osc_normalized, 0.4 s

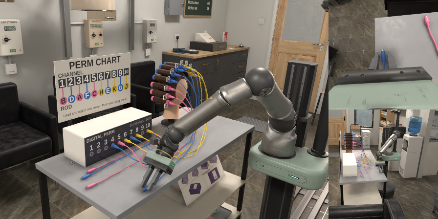R 646 -254 818, 71 1 -70, 1 -100 0, 22. Base. Camera 1343 374 1429, -74 -59 -32, -64 77 4

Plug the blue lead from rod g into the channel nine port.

[0.001, -0.001, -0.004, 0.000, 0.000, 0.000, 1.00, 0.000, 0.000, 0.000]
